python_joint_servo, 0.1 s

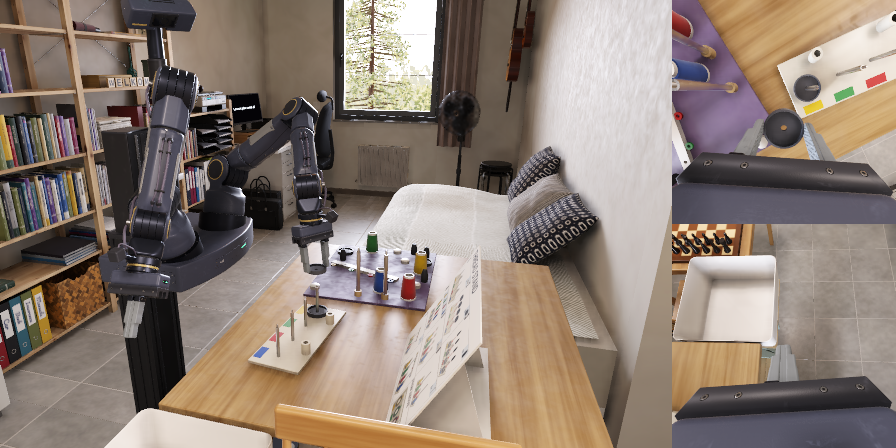R joints -11 27 -76 131 5 -5 26, 227 -543 955, 6 -53 -85, -99 -11 0, 0. L joints -16 57 25 91 -53 50 36, 471 -74 939, 14 -10 -99, -57 -82 0, 56. Torso joints 575. Base. Camera 865 -1249 1465, -26 91 -31, 96 28 0
right.servo_j([-0.197, 0.463, -1.328, 2.289, 0.090, -0.085, 0.454])
right.gripper.move(0.000)
left.servo_j([-0.282, 0.995, 0.443, 1.586, -0.926, 0.867, 0.623])
left.gripper.move(0.056)
torso.move(0.575)
base.move(0.000, 0.000, 0.000)

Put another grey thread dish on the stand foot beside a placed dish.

right.servo_j([-0.195, 0.463, -1.327, 2.288, 0.090, -0.085, 0.454])
left.servo_j([-0.372, 1.089, 0.464, 1.428, -0.911, 0.935, 0.598])
left.gripper.move(0.045)
